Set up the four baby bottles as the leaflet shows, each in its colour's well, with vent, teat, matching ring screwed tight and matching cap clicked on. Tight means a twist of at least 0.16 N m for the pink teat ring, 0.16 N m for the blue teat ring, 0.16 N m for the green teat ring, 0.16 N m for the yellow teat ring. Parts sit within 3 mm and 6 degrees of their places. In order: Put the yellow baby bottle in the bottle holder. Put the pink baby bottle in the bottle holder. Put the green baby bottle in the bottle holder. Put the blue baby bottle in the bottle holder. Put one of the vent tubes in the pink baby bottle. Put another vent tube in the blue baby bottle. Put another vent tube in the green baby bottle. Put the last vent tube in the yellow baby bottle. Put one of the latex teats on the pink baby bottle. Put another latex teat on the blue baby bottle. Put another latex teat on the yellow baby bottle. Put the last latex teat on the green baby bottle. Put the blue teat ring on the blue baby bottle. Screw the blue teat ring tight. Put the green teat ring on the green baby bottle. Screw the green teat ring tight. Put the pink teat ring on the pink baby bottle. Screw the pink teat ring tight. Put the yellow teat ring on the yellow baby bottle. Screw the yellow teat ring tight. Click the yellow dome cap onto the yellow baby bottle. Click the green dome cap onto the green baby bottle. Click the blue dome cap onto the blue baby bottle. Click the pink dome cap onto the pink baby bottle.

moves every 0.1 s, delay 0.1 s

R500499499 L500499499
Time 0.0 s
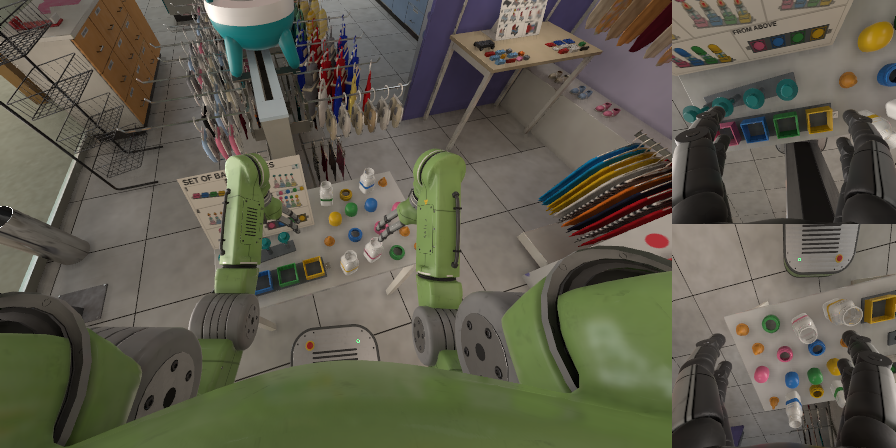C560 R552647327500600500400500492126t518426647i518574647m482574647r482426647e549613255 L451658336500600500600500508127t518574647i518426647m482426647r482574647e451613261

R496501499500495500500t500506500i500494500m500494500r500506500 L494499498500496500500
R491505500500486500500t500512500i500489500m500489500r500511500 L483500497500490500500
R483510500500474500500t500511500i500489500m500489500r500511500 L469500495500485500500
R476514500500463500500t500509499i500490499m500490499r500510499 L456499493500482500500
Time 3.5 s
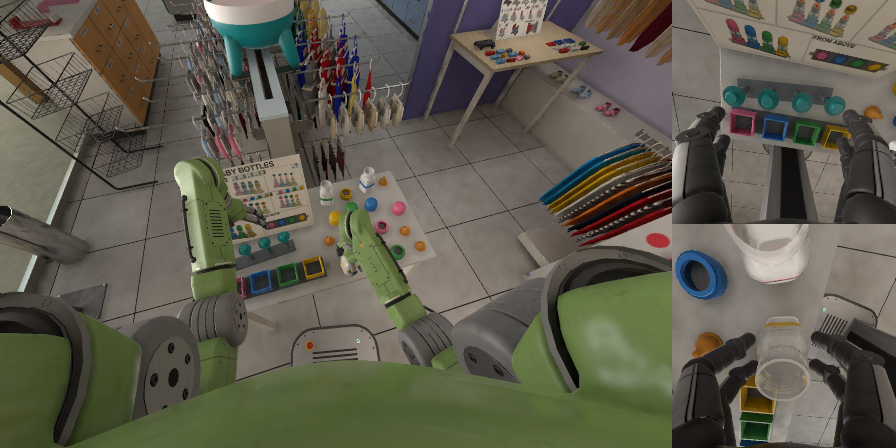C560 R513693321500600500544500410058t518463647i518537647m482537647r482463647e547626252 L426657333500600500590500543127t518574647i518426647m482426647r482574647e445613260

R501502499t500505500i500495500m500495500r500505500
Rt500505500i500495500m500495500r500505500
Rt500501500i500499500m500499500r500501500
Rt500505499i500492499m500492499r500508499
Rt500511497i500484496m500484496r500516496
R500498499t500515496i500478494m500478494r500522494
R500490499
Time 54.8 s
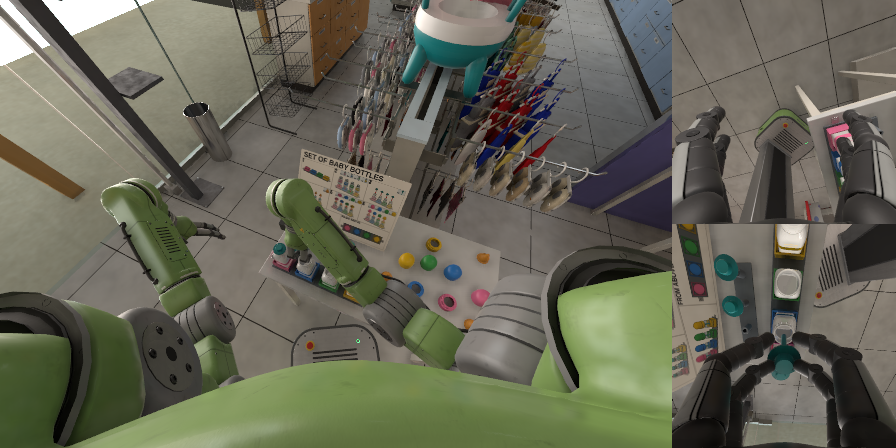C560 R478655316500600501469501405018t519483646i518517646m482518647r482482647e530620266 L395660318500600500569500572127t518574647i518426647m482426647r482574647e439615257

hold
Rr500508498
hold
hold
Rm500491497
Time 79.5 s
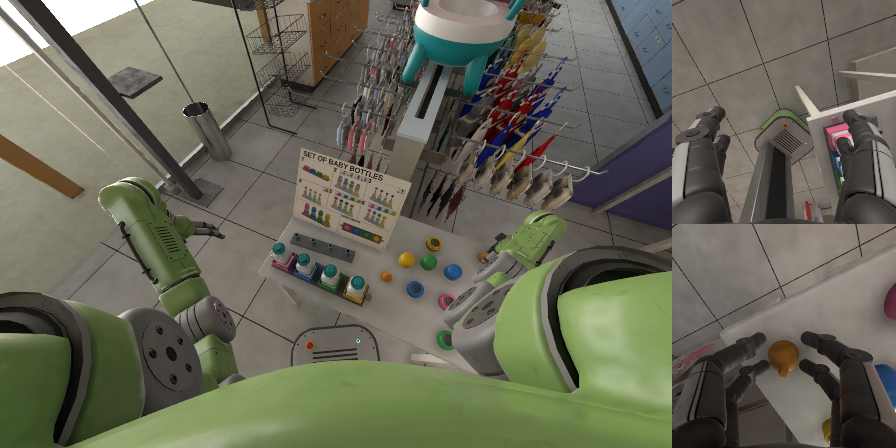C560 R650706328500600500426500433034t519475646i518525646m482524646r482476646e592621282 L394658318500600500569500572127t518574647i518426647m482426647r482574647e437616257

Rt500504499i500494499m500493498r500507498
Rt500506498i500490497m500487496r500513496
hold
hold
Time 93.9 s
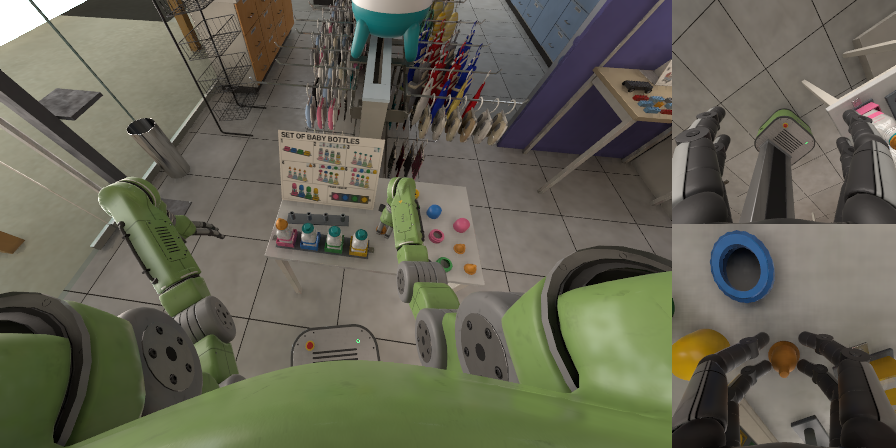C560 R553706361500600500450500413030t519477647i518523647m482523646r482477646e550632285 L394658318500600500569500572127t518574647i518426647m482426647r482574647e438616257

Rt500509497i500489496m500488497r500511497
Rt500508497i500489496m500487496r500512496
R500500499t500496502i500505502m500499501r500501501
Rm500499501r500501501
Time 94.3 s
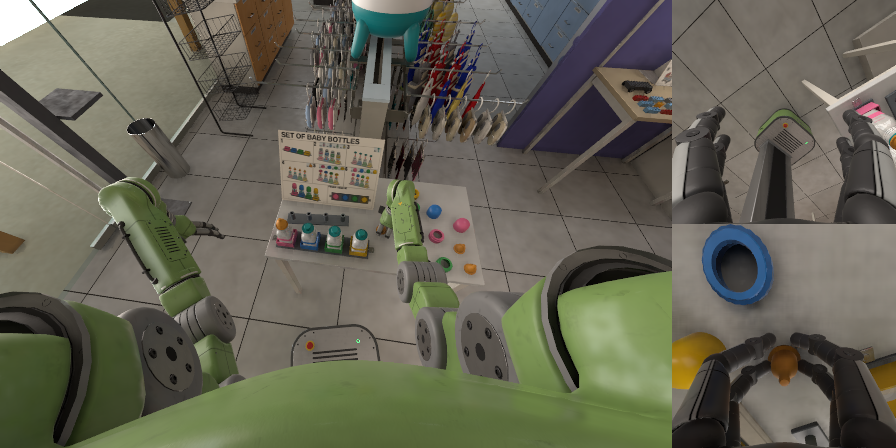C560 R553707361500600500450500413010t519486644i518512643m482522646r482478646e550633285 L394658318500600500569500572127t518574647i518426647m482426647r482574647e438616257

hold
Rm500498500r500503500
Ri500501500r500503500
R500498499m500497500
R500489499r500503500
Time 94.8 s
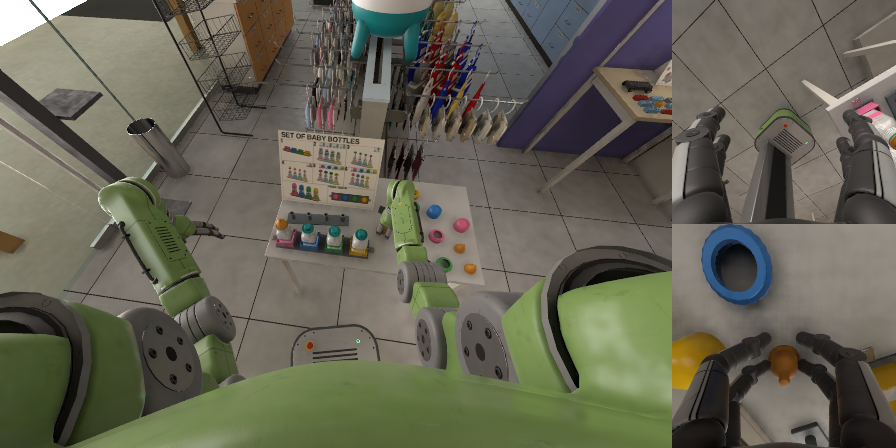C560 R553707361500600500450500413027t519479647i518521647m482523647r482477647e550633284 L394658318500600500569500572127t518574647i518426647m482426647r482574647e438616257

R499478499r500504499
R496464499m500496499
R491454497
R482449495r500504499
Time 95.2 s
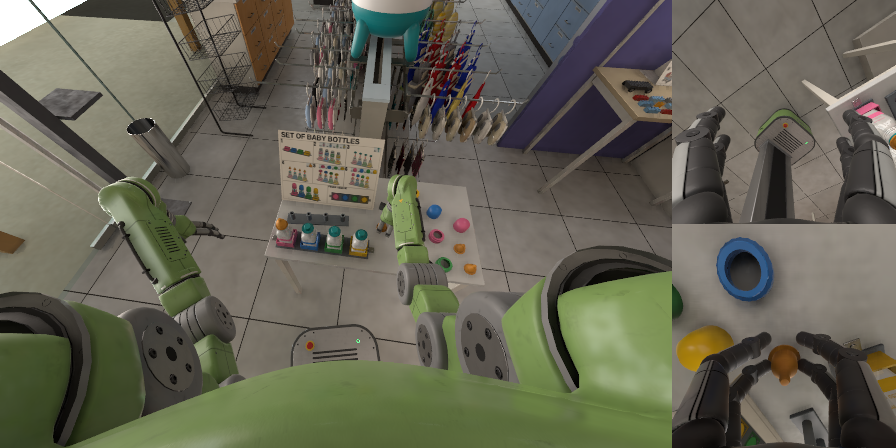C560 R552696360500600501450501413027t519479647i518521646m482523648r482477647e550631282 L394658318500600500569500572127t518574647i518426647m482426647r482574647e438615257

R472450494m500496498
R463455492m500495498r500505499
R455462490
R448470489
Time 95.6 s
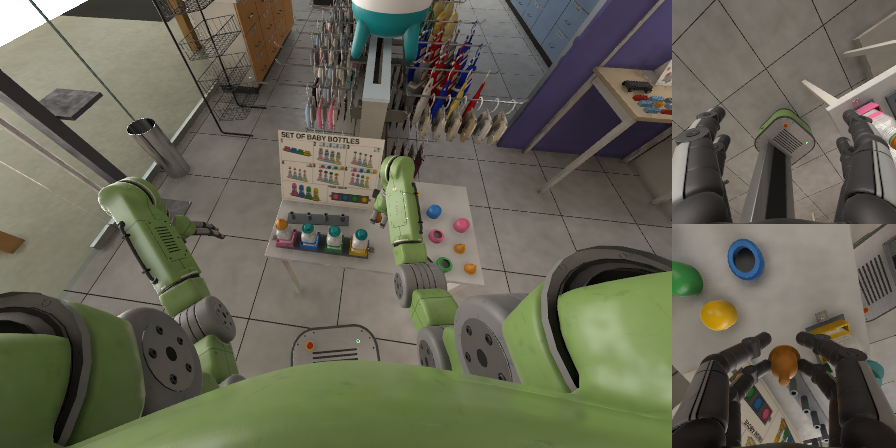C560 R536674357500600501450501413027t519479647i518521646m482522647r482477647e545626281 L394658318500600500569500572127t518574647i518426647m482426647r482574647e438616257

R444477488r500505498
R442484488
R441490487r500505498
R440494487m500495498
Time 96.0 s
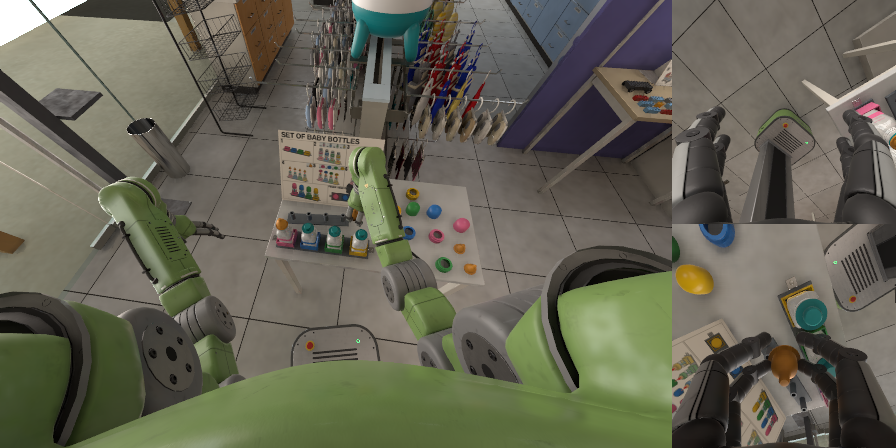C560 R515667353501600501450501413027t519479647i518521646m482522647r482478647e537623282 L395658318500600500569500572127t518574647i518426647m482426647r482574647e438616257

R441497487
R445499487m500494499r500505499
R450501488m500494499r500506499e478496505
R460505491e482496504
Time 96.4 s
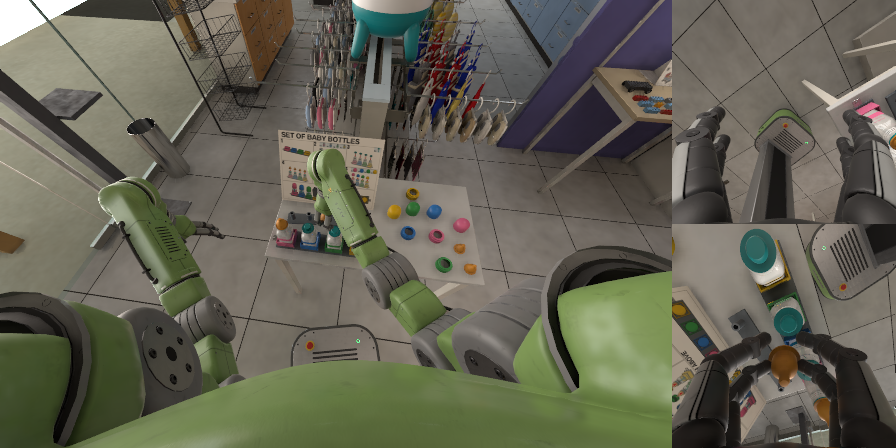C560 R490666348501600500450500413027t519479647i518521646m482522647r482478647e527622284 L395658318500600500569500572127t518574647i518426647m482426647r482574647e438616257

R471508493
R485508496
R496505498
R501502499r500506498
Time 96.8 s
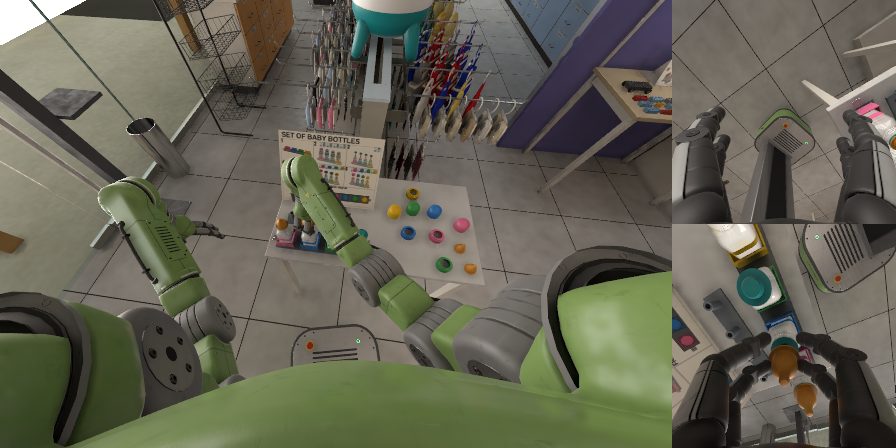C560 R479669346501600500450500413027t519479647i518521646m482522647r482478647e523622284 L395658318500600500569500572127t518574647i518426647m482426647r482574647e439615257

R502501499
hold
Rm500493498
hold
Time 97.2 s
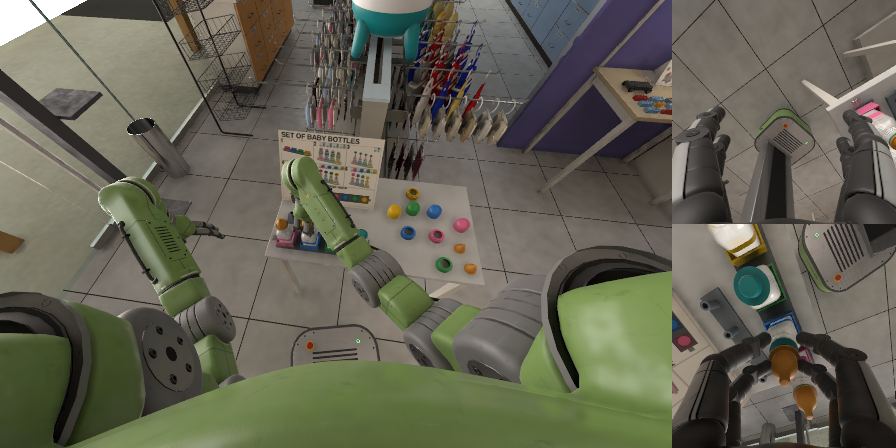C560 R479670346500600500450500413027t519479647i518521646m482522647r482478647e523622284 L395658318500600500569500572127t518574647i518426647m482426647r482574647e438615257

hold
Rr500506498
hold
R502499499
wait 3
R501503499m500493498r500507499
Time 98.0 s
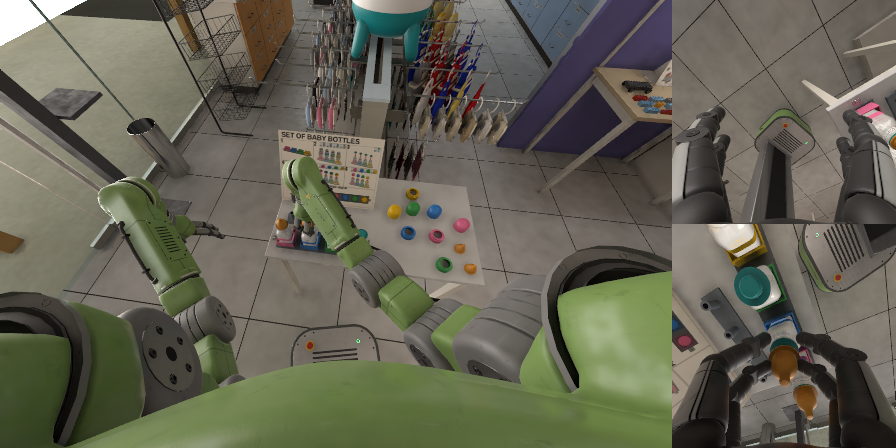C560 R479670346500600500450500413027t519479647i518521646m482522647r482478646e524622284 L395658318500600500569500572127t518574647i518426647m482426647r482574647e438615257

R500506499
R500509499
R501510500
R501509499m500492498
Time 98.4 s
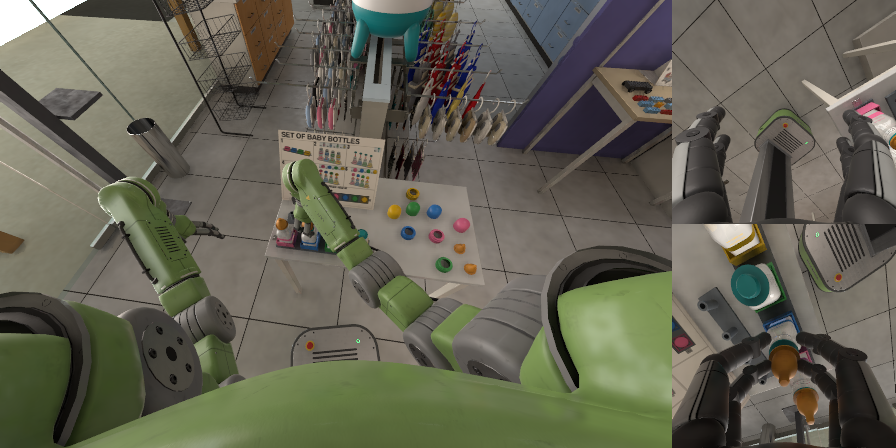C560 R479674346500600500450500413027t519479647i518521646m482522647r482478647e524624284 L395658318500600500569500572127t518574647i518426647m482426647r482574647e438615257

R501506499
hold
Rr500507498
hold
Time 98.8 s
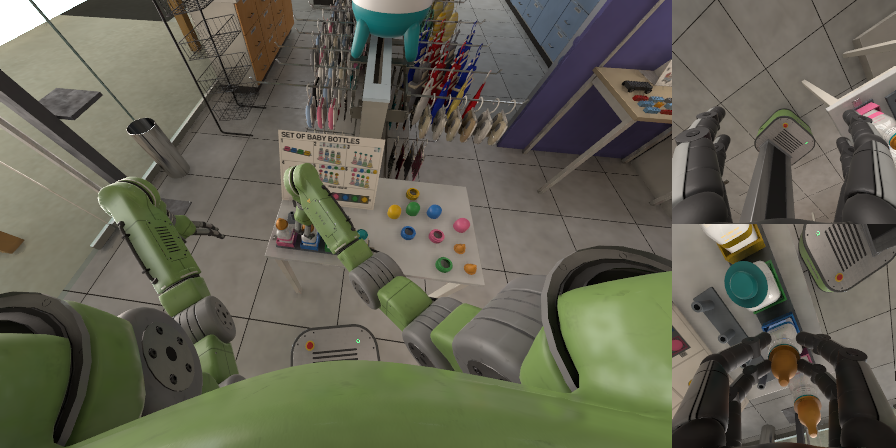C560 R479675346500600500450500413027t519479647i518521646m482522646r482478647e524624283 L395658318500600500569500572127t518574647i518426647m482426647r482574647e438615257

R501500499
Rt500498500i500502500m500495499r500505498
R501499499t500492500i500508500m500501499r500498498
R501498499t500490499i500510500m500506499r500494498
Rt500492500m500508499r500492499
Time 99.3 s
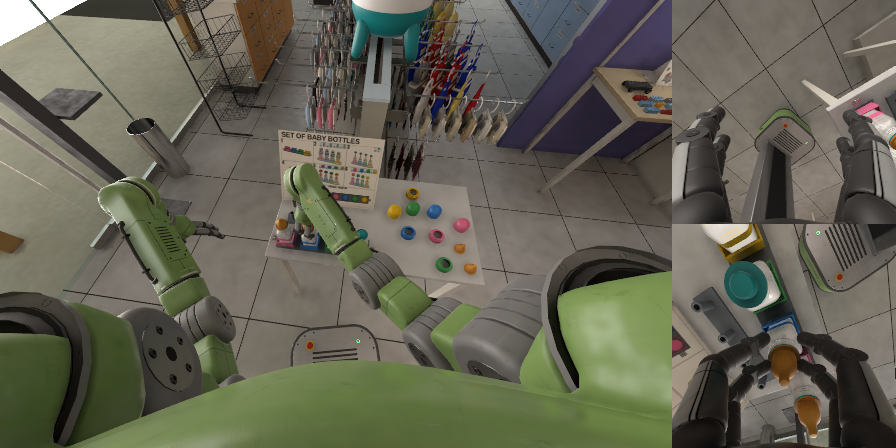C560 R479675345500600500450500413036t519474647i518526647m482523646r482477646e524624283 L395658318500600500569500572127t518574647i518426647m482426647r482574647e438615257

Rm500508500r500493500
Rr500495501
Rm500503501
R502498500t500498500i500503500m500504501r500496501
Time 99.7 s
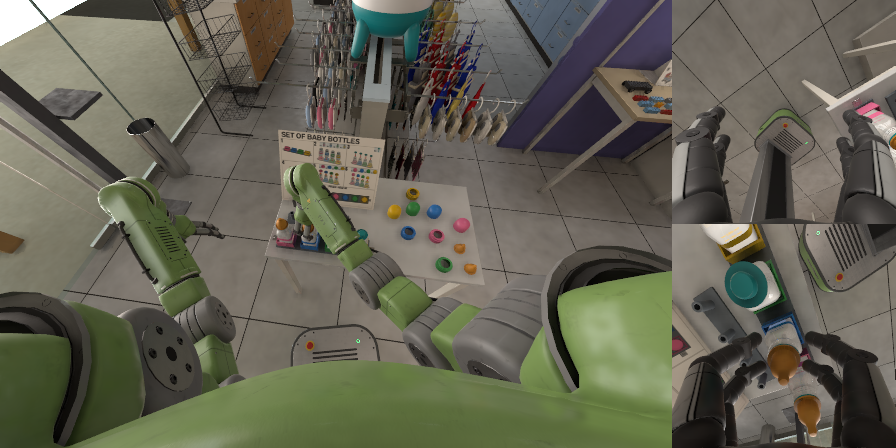C560 R479675345500600500450500413048t519468647i518532647m482531646r482469646e524624283 L395658318500600500569500572127t518574647i518426647m482426647r482574647e438615257

R502489499t500497500m500504501r500496501
R506480498i500503500m500503500
R521479495
R539482492
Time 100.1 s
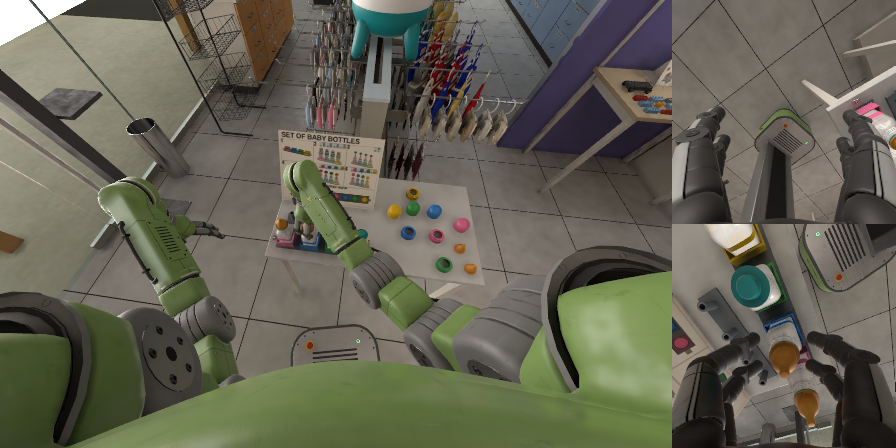C560 R481670345500600500450500413053t519466647i518534647m482534647r482465647e526623282 L395658318500600500569500572127t518574647i518426647m482426647r482574647e439615257

R553488490
R559494489
R561498488
R561499488
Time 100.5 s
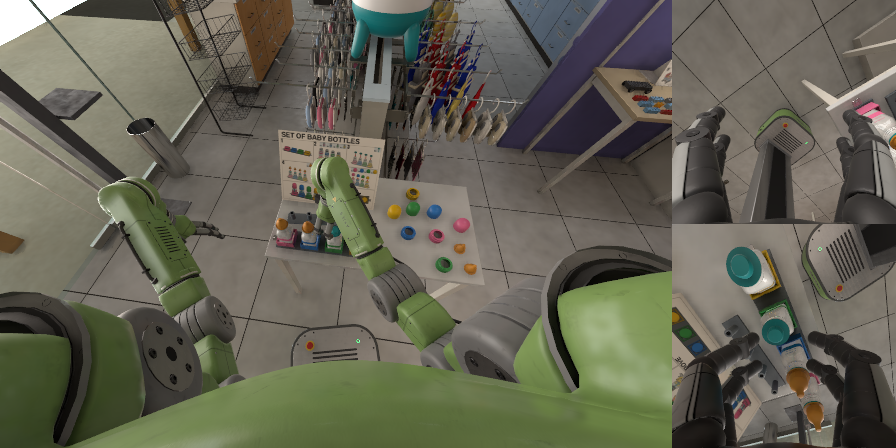C560 R503665341499600501450500413053t519465647i518535647m482535647r482465647e538625273 L395658318500600500569500572127t518574647i518426647m482426647r482574647e438615257

R561500489
R561501489
R561501488
R561500488
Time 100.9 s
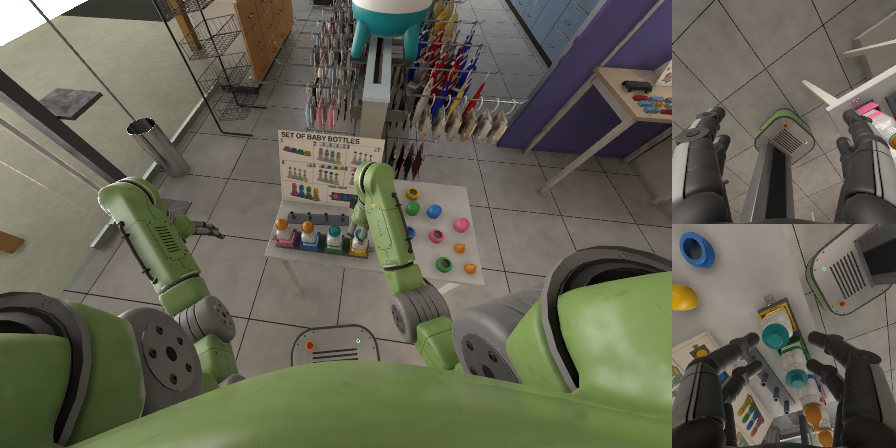C560 R529665337499600500450500413053t519465647i518535647m482535647r482465647e546625263 L395658318500600500569500572127t518574647i518426647m482426647r482574647e438615257

R561500488
R562500488
R562501488
R562500488
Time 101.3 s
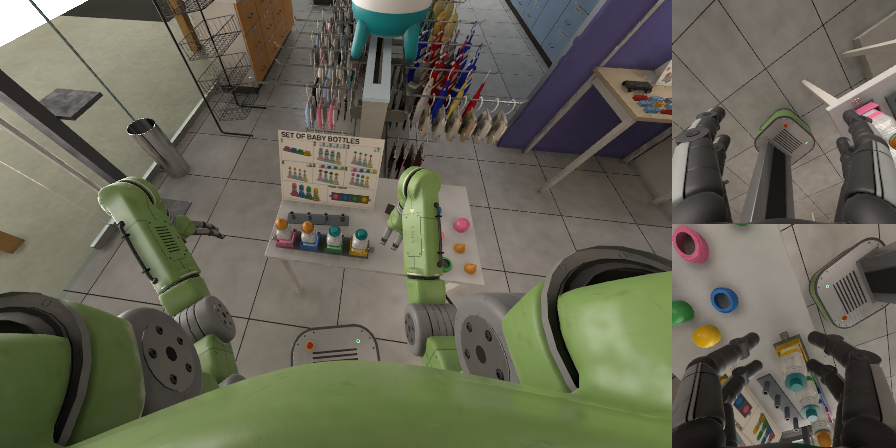C560 R555665332499600500450500413053t519465647i518535647m482535647r482465647e550624258 L394658318500600500569500572127t518574647i518426647m482426647r482574647e438615258

R561501488
R561500488
R561500488
R561501488
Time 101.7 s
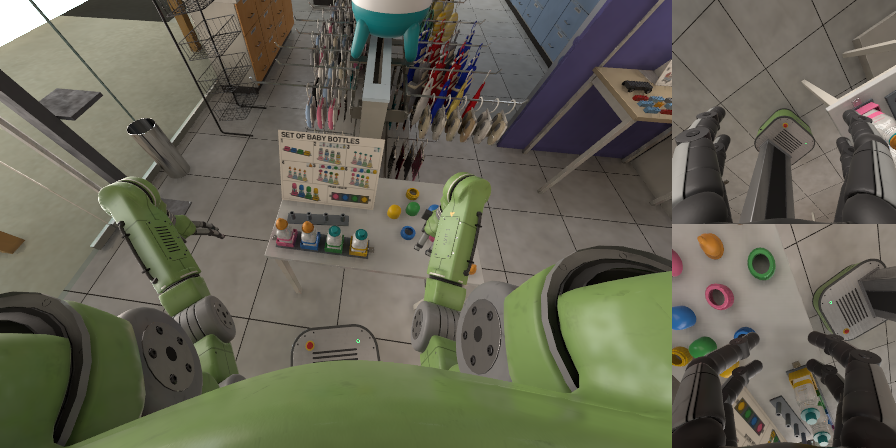C560 R581665328499600500450500413053t519465647i518535647m482535647r482465647e554622259 L394658318500600500569500572127t518574647i518426647m482426647r482574647e438615257

R562503488
R562505489
R560509489
R558514488
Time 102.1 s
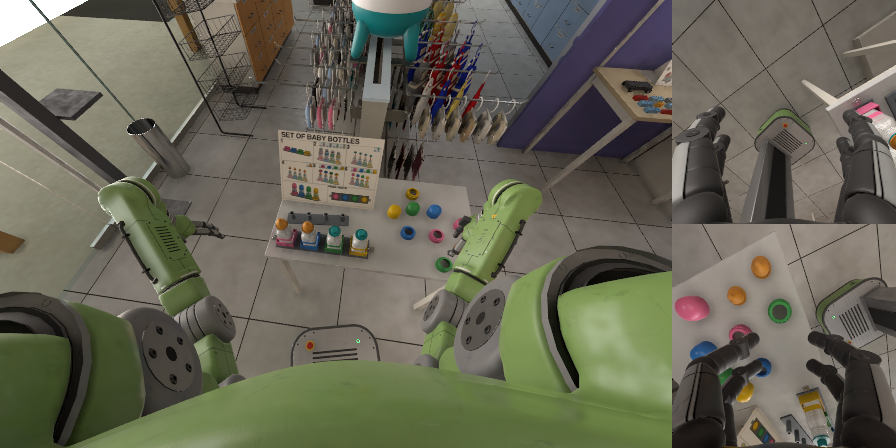C560 R610668322499600500450499413054t519465647i518535647m482535647r482465647e562621264 L394658318500600500569500572127t518574647i518426647m482426647r482574647e438615257

R555522489e525501511
R550531490
R539539492
R528542494
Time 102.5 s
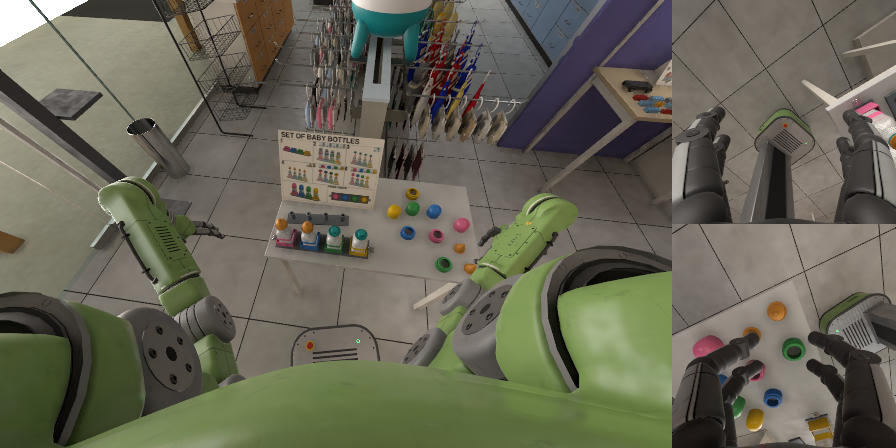C560 R630680319499600499450499413054t519465647i518535647m482535647r482465647e573623269 L394658318500600500569500572127t518574647i518426647m482426647r482574647e438615257

R516539496
R507532498
R502520499
R500510499
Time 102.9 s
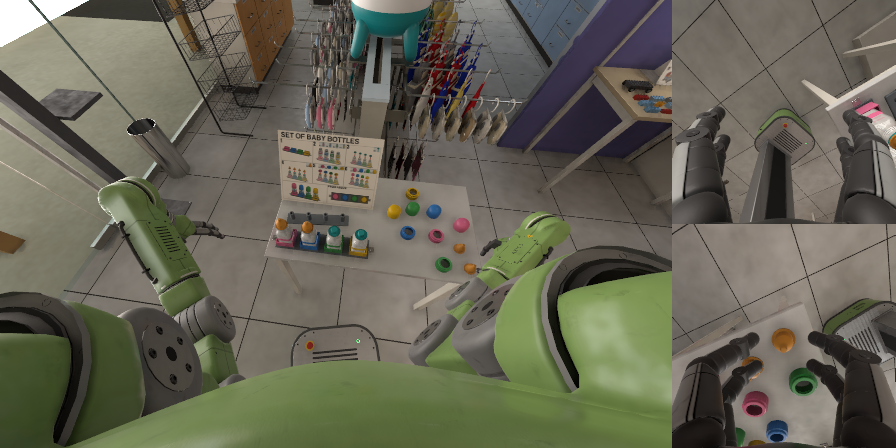C560 R635694318499600499450499413054t519465647i518535647m482535647r482465647e575626269 L394658318500600500569500572127t518574647i518426647m482426647r482574647e438615257

R499504499
hold
hold
hold
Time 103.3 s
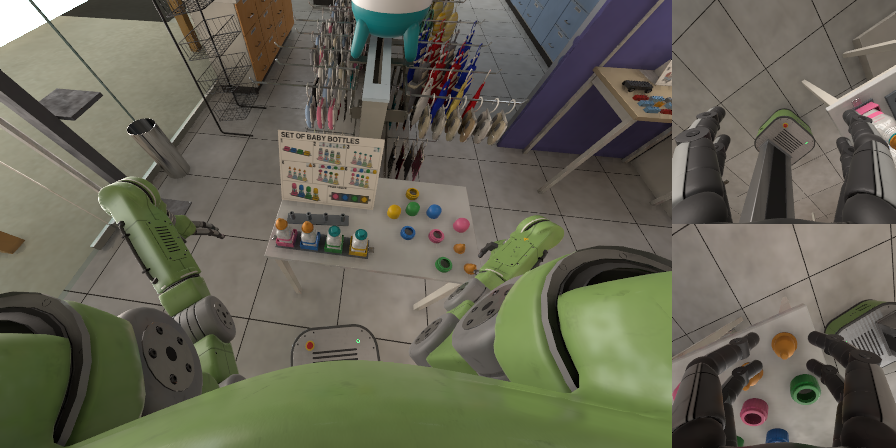C560 R635695318500600500450500413054t519465647i518535647m482535647r482465647e575627269 L394658318500600500569500572127t518574647i518426647m482426647r482574647e438615257

hold
hold
R498499499
hold
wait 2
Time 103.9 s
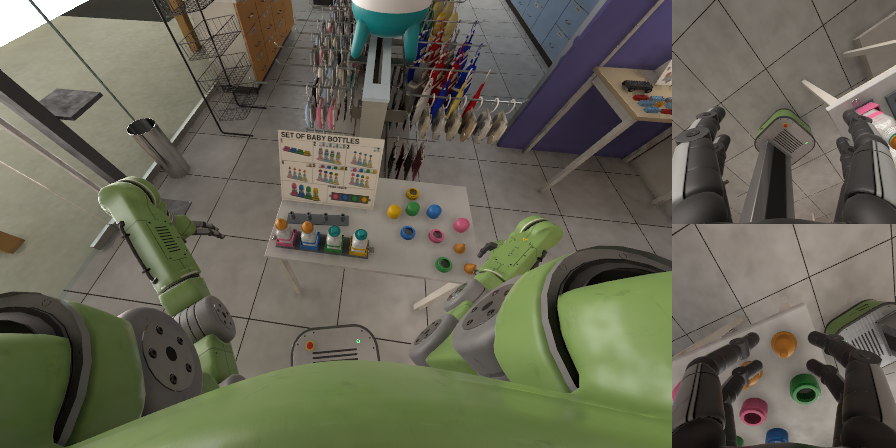C560 R634695318500600500450500413054t519465647i518535647m482535647r482465647e575627269 L394658318500600500569500572127t518574647i518426647m482426647r482574647e438615257

R500507499t500506500i500494500m500494500r500506500
R500515499t500512500i500489500m500489500r500512500
R500520499t500512500i500488500m500488500r500512500
R500521499t500503499i500496499m500496499r500505499
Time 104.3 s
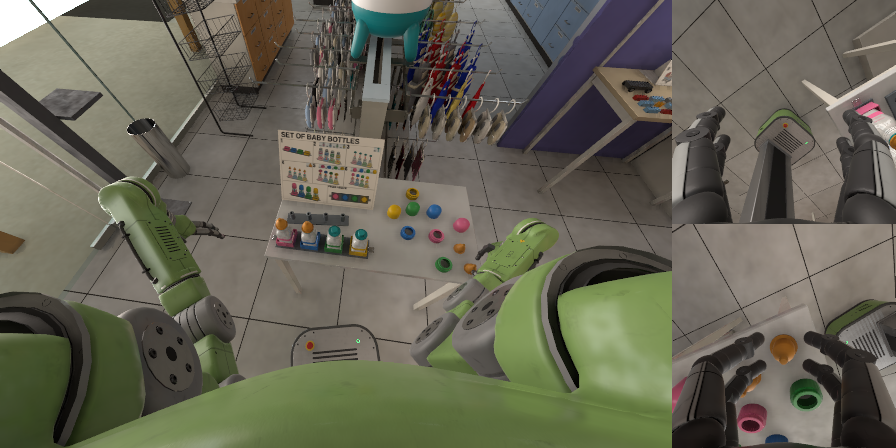C560 R635701318500600500450500413034t519476647i518526647m482526647r482474647e575628270 L394658318500600500569500572127t518574647i518426647m482426647r482574647e438615257

R499519499t500507498i500490498m500490498r500510497
R499514499t500501500i500500501m500499500r500501500
R499507499t500504499i500496499m500496499r500505499
Rt500505499i500493498m500491498r500509498
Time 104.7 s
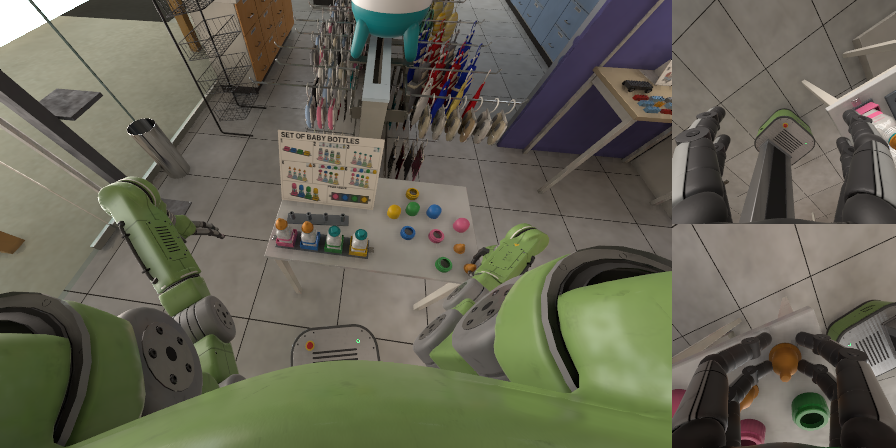C560 R635707318500600500450500413025t519480646i518521646m482523646r482478646e576630270 L394658318500600500569500572127t518574647i518426647m482426647r482574647e438615258

Rt500508497i500489496m500487496r500513496
Rt500506498
Rt500495502i500506502m500499501r500499501
Ri500509504m500499502
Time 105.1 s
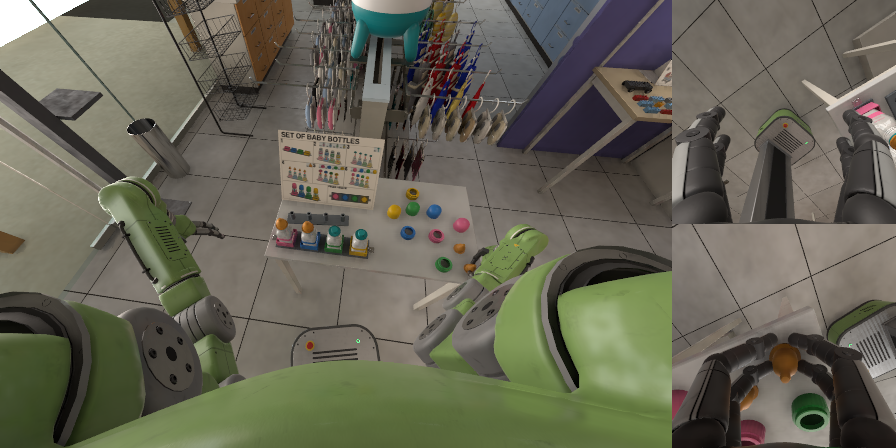C560 R635707318500600500450500413012t519485644i518513643m482522646r482479645e576630270 L394658318500600500569500572127t518574647i518426647m482426647r482574647e438615258

Rr500498502
hold
Rt500499500i500501500m500497500r500501501
Rr500502500
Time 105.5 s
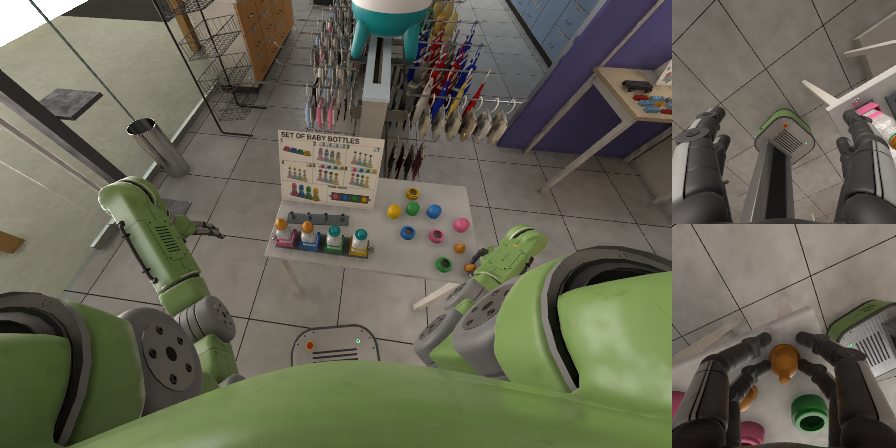C560 R634707318500600500450500413026t519479647i518521647m482523648r482477648e576630270 L394658318500600500569500572127t518574647i518426647m482426647r482574647e438615257

R500494499
R499484499m500497499
R496469500r500503499
R493456501m500496499
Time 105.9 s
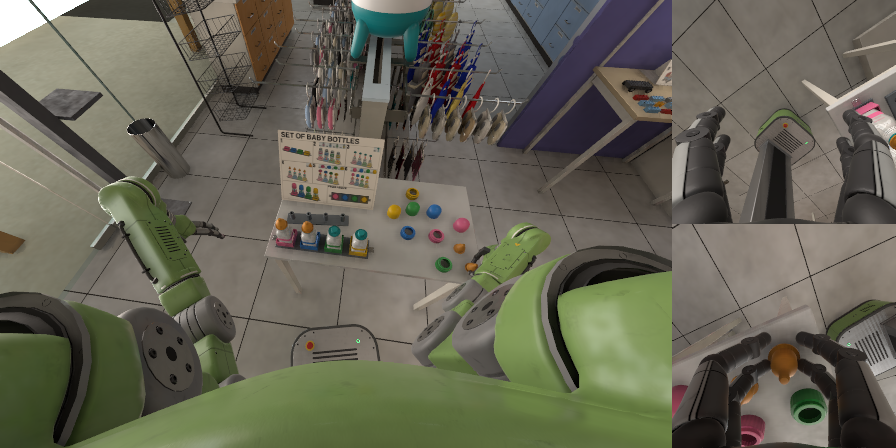C560 R634700318500600500450500413027t519479646i518521647m482522647r482476648e574629269 L394658318500600500569500572127t518574647i518426647m482426647r482574647e438615257

R485448502
R474446504m500496498r500504498
R463450507
R453457509r500505498
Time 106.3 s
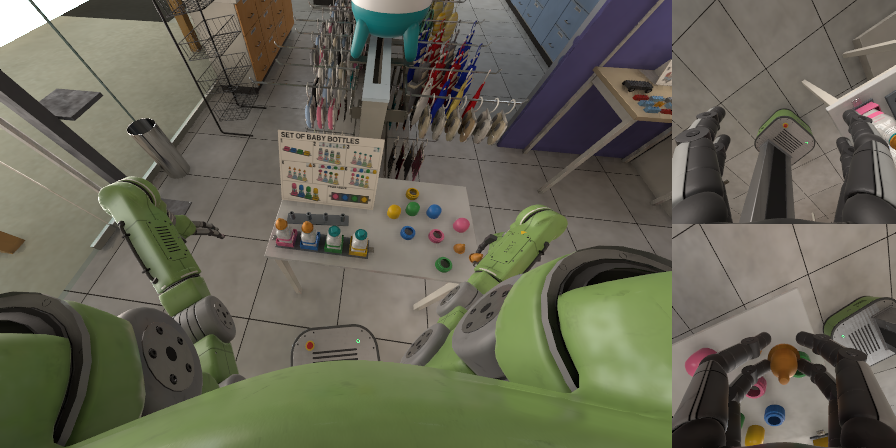C560 R621676320501600501450501413027t519479646i518521647m482522647r482477647e568624266 L394658318500600500569500572127t518574647i518426647m482426647r482574647e438615257

R446466510
R441476511r500505499
R438484512r500505499
R437489512
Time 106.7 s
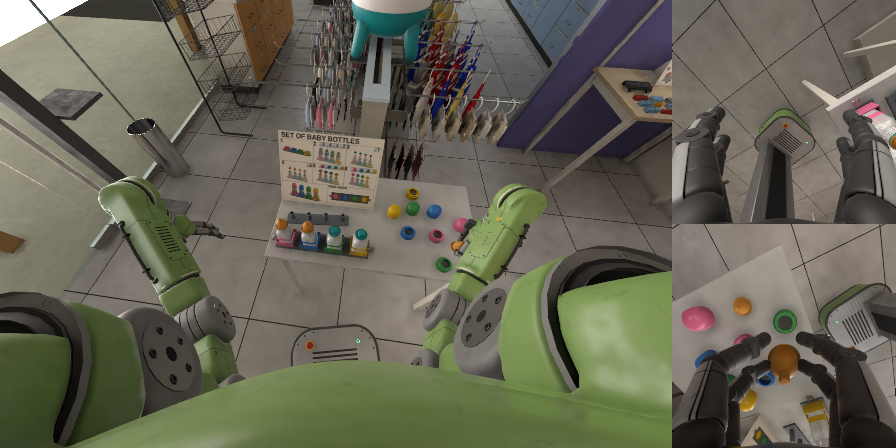C560 R596667325501600500450501413027t519479646i518521647m482522647r482477647e558622261 L394658318500600500569500572127t518574647i518426647m482426647r482574647e438615257

R437493512m500495499r500506499
R436497512
R436499512
R436500512
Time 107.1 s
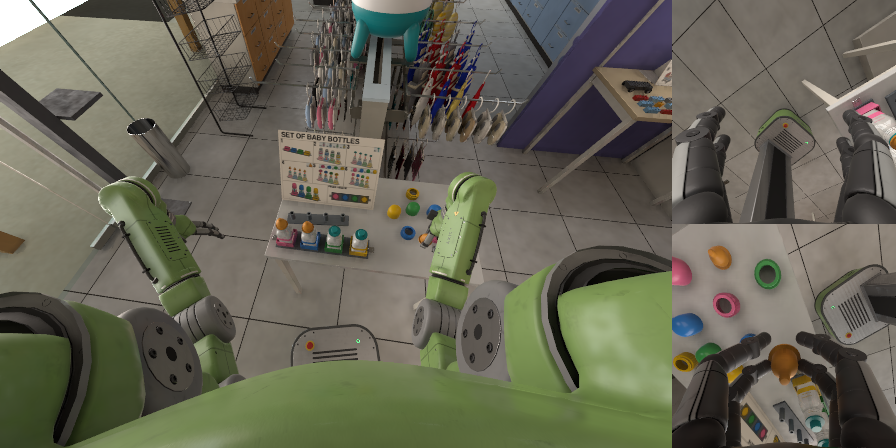C560 R572666330501600500450501413027t519479646i518521647m482523647r482478647e552623258 L394658318500600500569500572127t518574647i518426647m482426647r482574647e438615258

R436500512m500494499e493501504
R435500512e492500508
R438500512r500506498
R442501510
